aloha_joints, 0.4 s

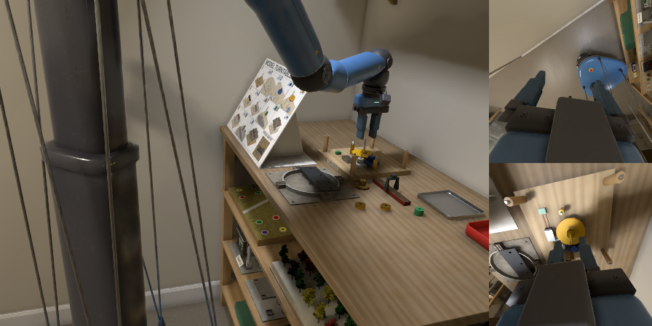R joints 22 35 62 0 -96 -62, 596 -423 962, 0 0 -100, 65 -76 0, 33. L joints 38 -3 116 0 -114 -38, 338 416 974, 0 0 -100, 0 -100 0, 94. Torso joints 802. Base. Camera -678 -551 1367, 85 36 -39, 40 -92 4
[0.661, -0.044, 2.033, -0.002, -1.987, -0.662, 1.00, 0.382, 0.602, 1.076, -0.001, -1.675, -1.086, 0.35, 0.802, 0.000, 0.000, 0.000]

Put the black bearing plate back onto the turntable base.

[0.662, -0.045, 2.034, -0.001, -1.988, -0.663, 1.00, 0.380, 0.404, 1.454, -0.001, -1.854, -1.075, 0.70, 0.802, 0.000, 0.000, 0.000]
